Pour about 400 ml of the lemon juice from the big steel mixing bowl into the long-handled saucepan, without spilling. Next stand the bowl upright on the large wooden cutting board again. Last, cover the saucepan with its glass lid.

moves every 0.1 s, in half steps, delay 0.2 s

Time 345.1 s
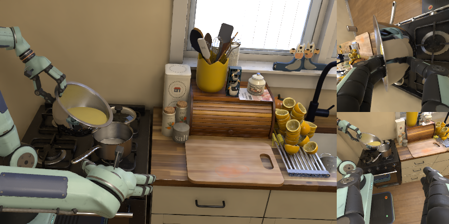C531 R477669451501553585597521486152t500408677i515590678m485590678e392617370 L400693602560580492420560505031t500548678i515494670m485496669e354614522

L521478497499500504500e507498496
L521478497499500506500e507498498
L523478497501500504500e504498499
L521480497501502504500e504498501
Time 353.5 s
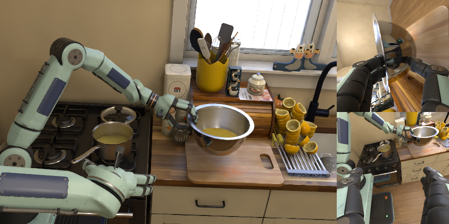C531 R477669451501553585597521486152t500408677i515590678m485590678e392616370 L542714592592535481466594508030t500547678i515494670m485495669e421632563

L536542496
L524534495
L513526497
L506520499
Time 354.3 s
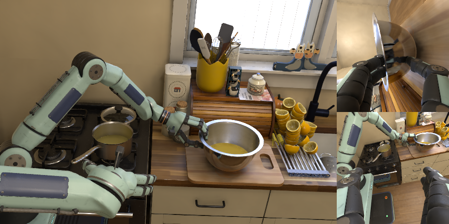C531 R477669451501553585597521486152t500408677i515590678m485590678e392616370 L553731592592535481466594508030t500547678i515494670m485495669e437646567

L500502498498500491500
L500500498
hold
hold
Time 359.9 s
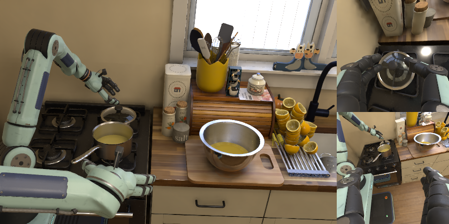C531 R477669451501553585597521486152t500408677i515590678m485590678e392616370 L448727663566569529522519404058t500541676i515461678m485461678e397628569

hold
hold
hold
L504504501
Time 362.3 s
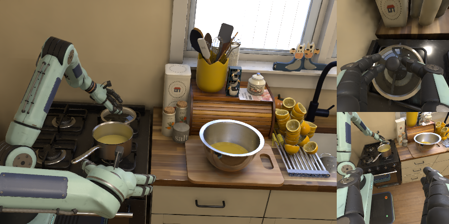C531 R477669451501553585597521486152t500408677i515590678m485590678e392616370 L452744668564571530525517405044t500532677i515461678m485469677e408639579

Lm500507498
Lt500494500m500507498
hold
hold
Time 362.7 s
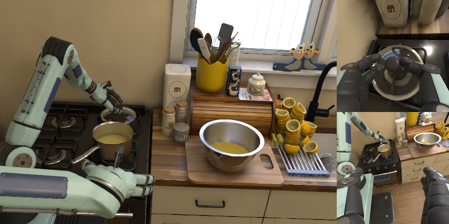C531 R477669451501553585597521486152t500408677i515590678m485590678e392616370 L452744668564571530525518405039t500527677i515461678m485472677e408639579

hold
L498492500
L499484498
L499468494
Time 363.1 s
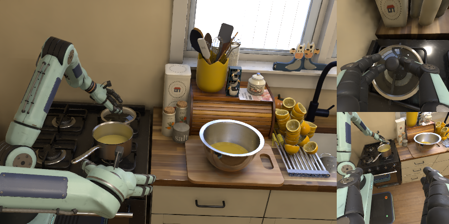C531 R477669451501553585597521486152t500408677i515590678m485590678e392616370 L452744668564571530525517405039t500527678i515461678m485472677e408638579

L500454490
L501436486
L500426484
L499416477
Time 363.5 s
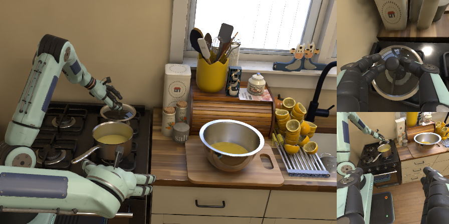C531 R477669451501553585597521486152t500408677i515590678m485590678e392616370 L452737667564571530525517405039t500527678i515461678m485472677e405635577

L501410469
L502416451500502500500
L500432434500504500500
L501456418498506500500
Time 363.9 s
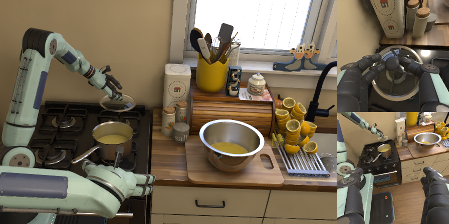C531 R477669451501553585597521486152t500408677i515590678m485590678e392616370 L452720662564570530525518405039t500527678i515461678m485472677e396626567

L502476408498508500500
L503494402500508502500
L503502402500506502500
L501506402498506500500
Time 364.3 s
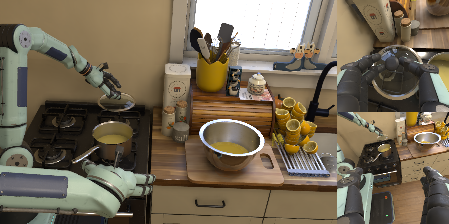C531 R477669451501553585597521486152t500408677i515590678m485590678e392616370 L452712644566570528521518404039t500527678i515461678m485472677e378619556

L501508402498508500500
L501508402498508500500
L503506404500508502500
L503506412500508502500
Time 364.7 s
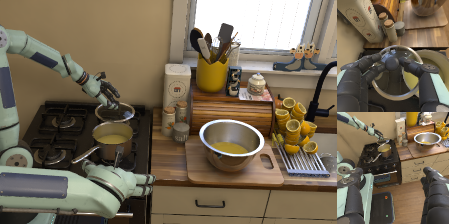C531 R477669451501553585597521486152t500408677i515590678m485590678e392616370 L453714623567570525517518403039t500527678i515461678m485472677e362617547

L500506422
L501504436498504500500
L500502449498504500500
L501500463498504500500
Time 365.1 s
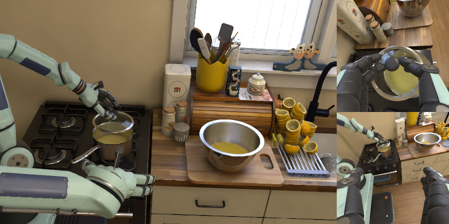C531 R477669451501553585597521486152t500408677i515590678m485590678e392616370 L453715605567571522513518403039t500527678i515461678m485472677e354617539

L501500478
L500500490500502500500
hold
hold
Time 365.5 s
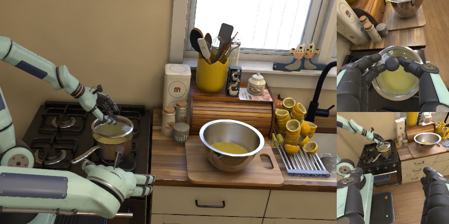C531 R477669451501553585597521486152t500408677i515590678m485590678e392616370 L453715598568571521512517402039t500527678i515461678m485472677e351617535

hold
L500502500
L498508500
L498514500
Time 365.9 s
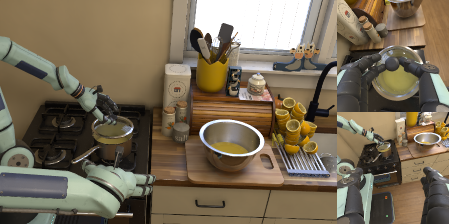C531 R477669451501553585597521486152t500408677i515590678m485590678e392616370 L454716598568571520511518402039t500527678i515461678m485472677e351617536

L498520500
L499524498
L499524498
L498520500
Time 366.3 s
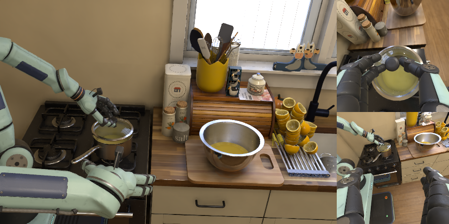C531 R477669451501553585597521486152t500408677i515590678m485590678e392616370 L453719598568571520511518402039t500527678i515461678m485472677e350618538

L498516500
L498512500
L498510500
L500508500
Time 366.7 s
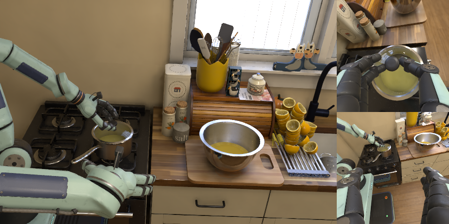C531 R477669451501553585597521486152t500408677i515590678m485590678e392616370 L453723598568570520511518402038t500527678i515461678m485472677e349620543

hold
hold
Lt500497499m500505499
L500504500t500499500m500502500
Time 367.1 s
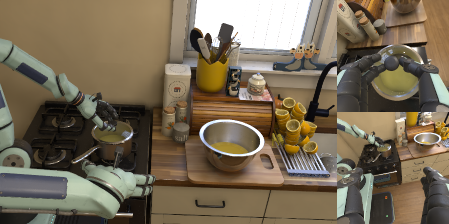C531 R477669451501553585597521486152t500408677i515590678m485590678e392616370 L453724598568570521511518402037t500526678i515461678m485472677e348620544

Lt500501500m500499500
L500502500i500499500
Lt500501500i500498500m500499500
L502498500t500502500m500499500
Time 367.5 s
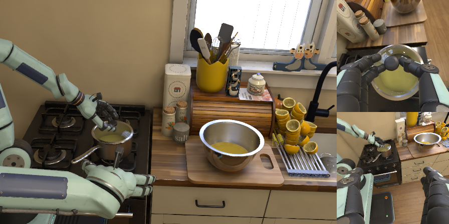C531 R477669451501553585597521486152t500408677i515590678m485590678e392616370 L453724598568570520511518402038t500527678i515461678m485471677e348620544

L500494500t500504500i500496500m500497500
L500486500t500509499i500493500m500493500
L498474500t500513499i500491500m500489501
L498464500t500514499i500489500m500487501
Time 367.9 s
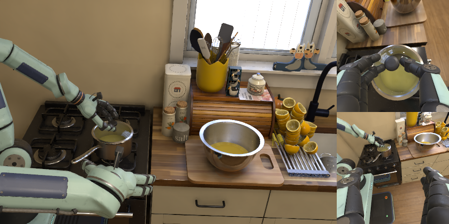C531 R477669451501553585597521486152t500408677i515590678m485590678e392616370 L453723598568571520511517402044t500530678i515458678m485469677e349620543

L493450496500500498500t500513500i500488500m500486501
L485440494501500494500t500512500i500488500m500487501
L473432491502500490500t500511500i500488500m500487500
L465428490503500488500t500510500i500491500m500490500
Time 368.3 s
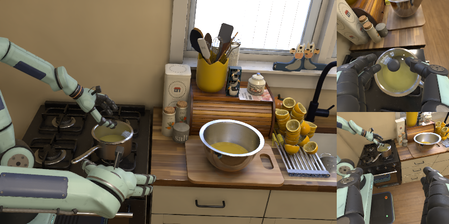C531 R477669451501553585597521486152t500408677i515590678m485590678e392616370 L452714598568570521511518402073t500546677i515446678m485454678e349617535

L465432490503500488500m500495500
L469440491502500490500i500499500m500499500
L475452494502502492500i500501500
L479464495501502494500i500502500
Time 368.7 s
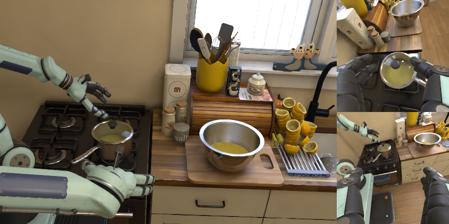C531 R477669451501553585597521486152t500408677i515590678m485590678e392616370 L445698595574563523514519403095t500557677i515436678m485444678e338620519

L486476497501500494500i500503500
L492484498i500503500
L496492499i500504500
hold
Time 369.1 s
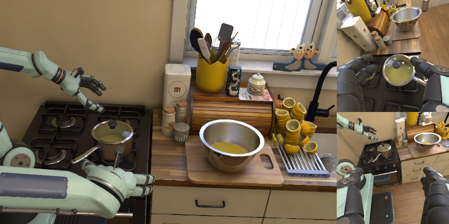C531 R477669451501553585597521486152t500408677i515590678m485590678e392616370 L441693595576560523514520403094t500557677i515438678m485444678e334621515

Li500503500
Li500503500
Li500503500
Li500503500
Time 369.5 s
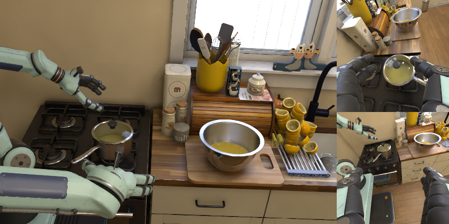C531 R477669451501553585597521486152t500408677i515590678m485590678e392616370 L441692595576560523514520403092t500557677i515441678m485444678e334622514

hold
hold
hold
hold
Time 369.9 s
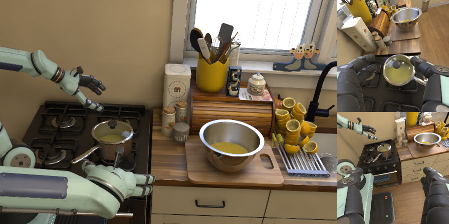C531 R477669451501553585597521486152t500408677i515590678m485590678e392616370 L441692595576560523514520403091t500557677i515444678m485444678e334622514

hold
hold
hold
hold
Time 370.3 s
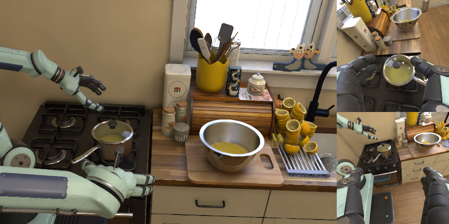C531 R477669451501553585597521486152t500408677i515590678m485590678e392616370 L441692595576560523514520403091t500557677i515444678m485444678e334622514

hold
hold
hold
hold
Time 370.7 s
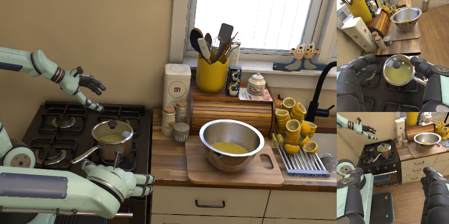C531 R477669451501553585597521486152t500408677i515590678m485590678e392616370 L441692595576560523514520403091t500557677i515444678m485444678e334622514

done
